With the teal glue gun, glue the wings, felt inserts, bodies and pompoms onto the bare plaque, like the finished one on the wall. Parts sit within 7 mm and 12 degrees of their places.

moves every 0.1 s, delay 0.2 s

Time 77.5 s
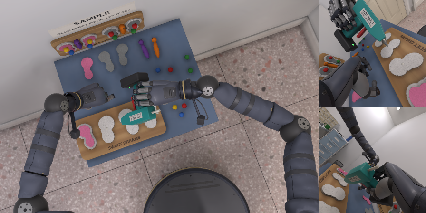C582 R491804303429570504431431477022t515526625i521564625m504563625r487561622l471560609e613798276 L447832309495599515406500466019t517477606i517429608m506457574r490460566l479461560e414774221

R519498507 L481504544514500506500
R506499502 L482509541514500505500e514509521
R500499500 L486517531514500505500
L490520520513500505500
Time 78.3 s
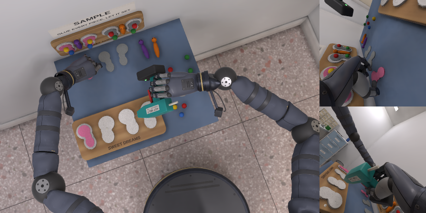C582 R501803307429570504431431477022t515526625i521564625m504563625r487561622l471560609e619798275 L434840337483587547406500466019t517477606i517429608m506457574r490460566l479461560e422782232

L500507499
L500513499t500496500i500504500
L501511499i501505500
hold
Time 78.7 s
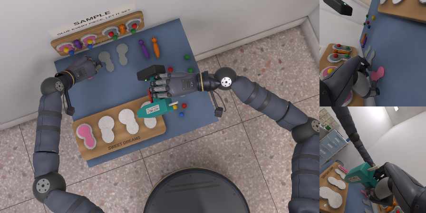C582 R501803307429570504431431477022t515526625i521564625m504563625r487561622l471560609e619799275 L434842337483587547406500466019t517477606i517429608m506457574r490460566l479461560e423783233

L500500499t501497500i501505500
Li500505500
Li500505500
Lt500498500i500505500
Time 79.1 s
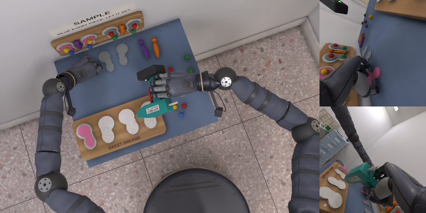C582 R501803307429570504431431477022t515526625i521564625m504563625r487561622l471560609e619798275 L435844337483587547406500466011t517472607i518435608m506457574r490460566l479461560e423784233

L500498500t499500499i500501499
L500492500t500498499i501502499m500500498r500499498l500499498
L501484498t500498498m500500497r500500497l500500497
L503474490t500496499i500504499m500500497
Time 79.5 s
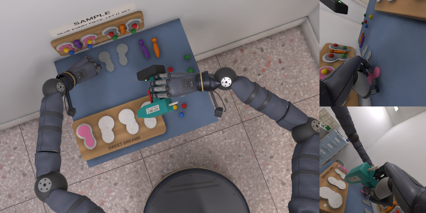C582 R501803307429570504431431477022t515526625i521564625m504563625r487561622l471560609e619798275 L435844337483587547406500466010t517472607i518438608m506457574r490460566l479461560e423783232

L507470481501501500500m500500497r500500497l501500497e483482480
Rt500534487i499485495l501499500 L510478470t500497499i500505498m500500497r500500497
L513491461m500500497l501499498
L515498457t500497498m500500497r500499498l500499498
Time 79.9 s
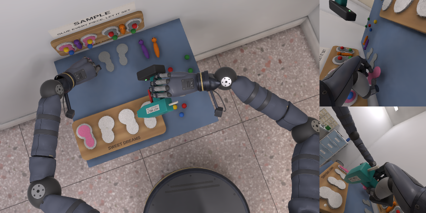C582 R501803307429570504431431477022t515526625i521564625m504563625r487561622l471560609e619799275 L437833332483586548406500466009t517471607i518437609m507457570r490460562l479461556e416777224

L515500456i501506497m500500497r500499498
L515499456499501500500l500499498
L516499456m500499498r500499498
L516500457
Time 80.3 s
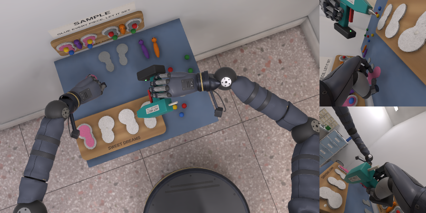C582 R501803307429570504431431477022t515526625i521564625m504563625r487561622l472560609e619799275 L442832315483586548406500466009t518471607i518437609m507457567r490459560l479460554e411775211

L515500457
L515501457
L514504458500501500500
L512509464
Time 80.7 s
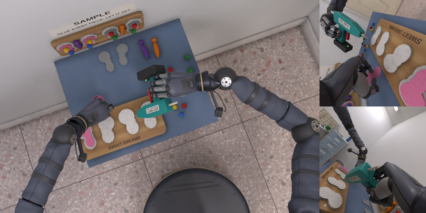C582 R501803307429570504431431477022t515526625i521564625m504563625r487561622l472560609e619799275 L449832294483586547406500467009t518471607i518437609m507456565r490459558l479459553e407770192

L510513473
L505510486
L502504495
hold
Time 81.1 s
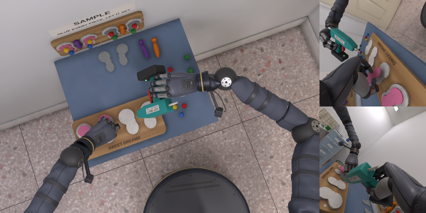C582 R501803307429570504431431477022t515526625i521564625m504563625r487561622l472560609e619799275 L454835281483586548405500468009t518471607i518437609m507456565r490459558l479459553e407768185

L500499500
hold
Ri500484494r501495498l499499500 L500500500
L500505500500501499500
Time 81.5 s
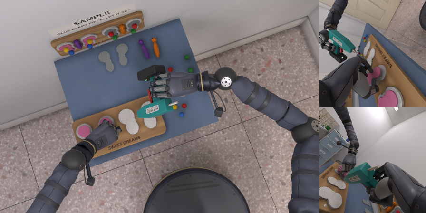C582 R501803307429570504431431477022t515526625i521564625m504563625r487561622l472560609e619799275 L454836280483586548405500468009t518471607i518437609m507456565r490459558l479459553e407768184

L500509500i501504498r500499499
L500507500500501500500t500499499i500502499
L500503500t500501500i500499500r500501500
Lt500503500i500498500r500501500
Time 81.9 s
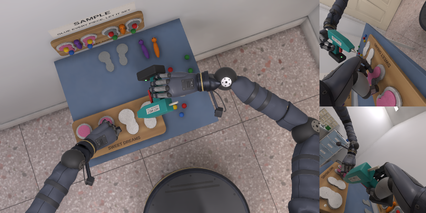C582 R501803307429570504431431477022t515526625i521563625m504563625r488561622l471560609e619799275 L454839280485587548405500469009t518471607i518437609m507456565r490458558l479459553e407769185

Lt500504500i500496500
Lt499505500i499493499m500500502r500500502l500501501
Lt499503500m500501505
Li499497500m500501507r499499504l501502503
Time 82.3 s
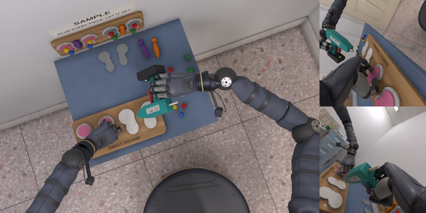C582 R501803307429570504431431477022t515526625i521563625m504563625r488561622l471560609e619799275 L454839280485587548405500469014t518474607i518434609m507456565r490459558l479459553e407769185

R500499499 Lr500500504l500501505
R499502498 L501492500m500500504r500500504
R497506497 L501486502499500500500r500500502
R496507497i499485495m501493498r500496498l501500500 L502488512494499498500i500499499m500500502r500500502l500500502
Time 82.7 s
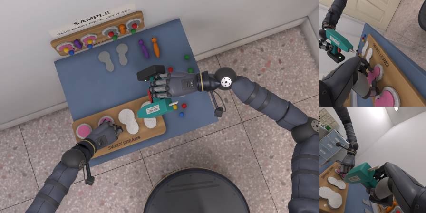C582 R501803307429570504431431477022t515526625i521563625m504563625r488561622l471560609e618799275 L454839280485587548405500469018t517476607i517430608m507457572r490459562l479461557e407768185

R496506497 L505494523489499496500e501507533
R496507498 L507497529487499496500e503507541
R496507499 L508497529487499496500r500501501
R496506498 L511497526487499496500
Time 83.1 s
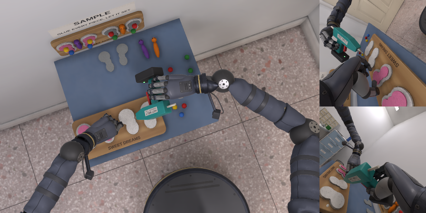C582 R499807306429570504431431477022t515526625i521564625m504563625r487562621l472561609e617801274 L456835287488592538405500468018t517476607i517429607m507457574r490459565l478461559e407770196

R495505497 L514497524488499496500r500501501
R495506497 L519498520488499496500
R494506498 L523498515487499495500
R494506498501500500500 L526499510487499495500
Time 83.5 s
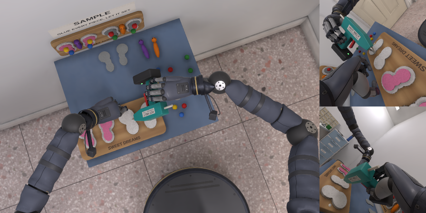C582 R497810305429570504431431477022t515526625i521564625m504563625r487562621l472561609e615802273 L460835296493597521406500467018t517476607i517429607m507457574r490460566l478461559e410773209

R495505498 L526498506488499496500
R497502498 L522493504493499498500e509497519
L516488503e505494511
Rr501496499l500498499 L510489501e502495505
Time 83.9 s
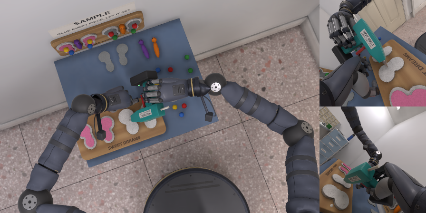C582 R494813304429570504431431477022t515526625i521564625m504563625r487562621l472561609e613804273 L472834301500600500406500466018t517476607i517429607m507457574r490460566l478461559e416774225

L508492501
hold
Li500498501
Li499497501
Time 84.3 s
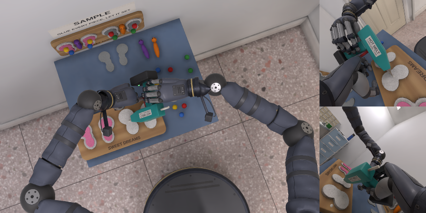C582 R494812304429570505431431477022t515526625i521564625m504563625r488562621l472560609e613804273 L475831302500600500406500465017t517476607i517431607m507457574r490460566l478461559e417773226

hold
R500498499 L502498499i499496500
R511490502 L496501498
R525480505 L490503500501501500500
R537478510e527489499 L485503515506501502500i500498500
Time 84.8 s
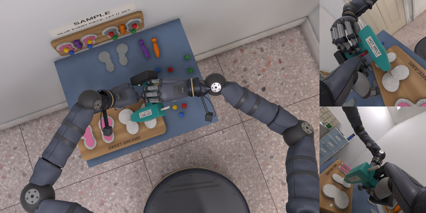C582 R495812305429570505431431477022t515526625i521564625m504563625r488562622l472560609e615803273 L475831301500600500406500465017t517476607i517431608m507457574r490460566l478461559e417773226

R544480515500500501500e529490497 L483502531511500504500i500501500
R543487517e525494495 L482502541513500505500
R536493515e519497495 L481502544513500505500i500502500
R521497508 L481501544513500505500
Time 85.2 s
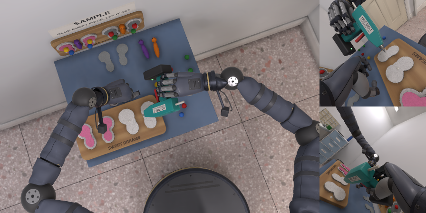C582 R511804310428570505431431477022t515526625i521564625m504563625r488562622l472560609e626800272 L469832311497599510406501466019t517476607i517428608m507457574r490460566l478461559e418775229

R507498502 L481501544514500505500
L481505543514500505500
L482509541514500505500e515508518
L486516532513500506500
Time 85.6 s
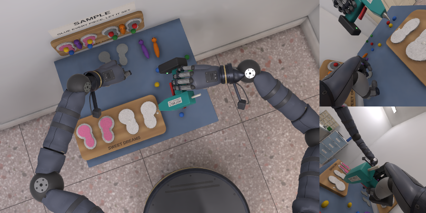C582 R519803313428570504431431477022t515526625i521564625m504563625r488562622l472560609e629799271 L460833331490595529406501466018t517476607i517430608m507457574r490460566l478461559e424778236

L491519521513499505500
L495514509509499503500
hold
hold
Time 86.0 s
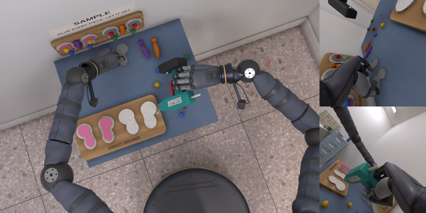C582 R519803313428570504431431477022t515526625i521564625m504563625r488562622l472560609e629799271 L455840344483587546406500466018t517476607i517430608m507457574r490460566l478461559e428783239

L501500500
R501499500
hold
L500500499
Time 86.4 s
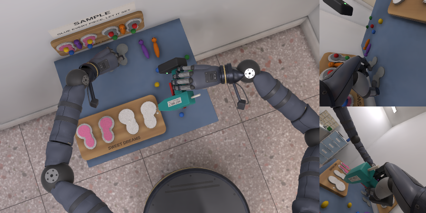C582 R518803313428570504431431477022t515526625i521564625m504563625r488562622l472560609e629799271 L454840344483586547406500465018t517476607i517430608m507457574r490460566l478461559e428783239

L500506499500501500500
L500513499t501497500i501504500
L500511499t501496500i501505500
Li501505500
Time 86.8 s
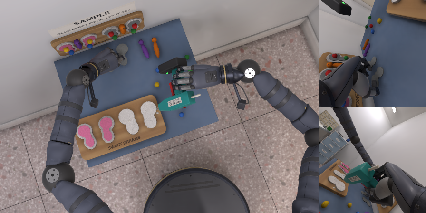C582 R519803313428570504431431477022t515526625i521564625m504563625r488562622l472560609e629799271 L454842344483587547406500466018t517476607i517430608m507457574r490460566l478461559e428784239

L501500499t500497500i500505500
Li500505500
Rm500492496l501498500 Lt500498500i500505500
Li501505500
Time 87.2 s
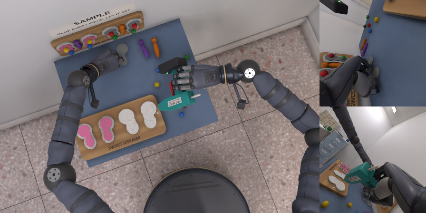C582 R519803313428570504431431477022t515526625i521564625m504563625r488562622l472560609e629799271 L454844344483587547406500466010t517472607i518437608m507457574r490460566l478461559e429785239

Lt500499499i500502499
Lt500497497i501503497m500500497r500500497l501499498
L499496500
L500488500t500495498i501506498m500500497r500500497l501499497
L502478495t500497499i500505499m500500497r500500497
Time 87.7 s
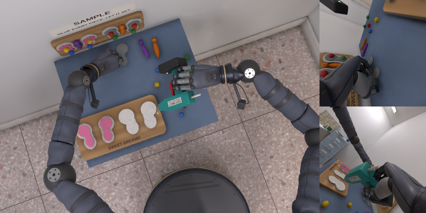C582 R519803313428570504431431477022t515526625i521564625m504563625r488562622l472560609e629799271 L454844344483587547406500466009t517471607i518437608m507457573r490460565l479461558e429785239

L506470486t500498499m500500497l500500498
L509473476i501505498m500500497r500499498l500500498e480479480
L513485465e479484476
L516495458e479489470
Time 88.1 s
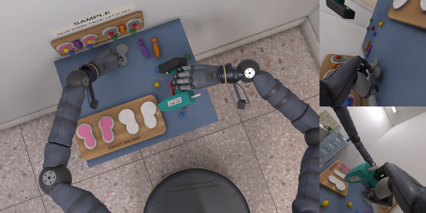C582 R519803313428570504431431477022t515526625i521564625m504563625r488562622l472560609e629799271 L455836342483586547406500466009t517471607i518437609m507457569r490460562l479460556e425781237

L517499456
L517499457
L517500457
L517500457499499500500t500497498i501506497r499499499
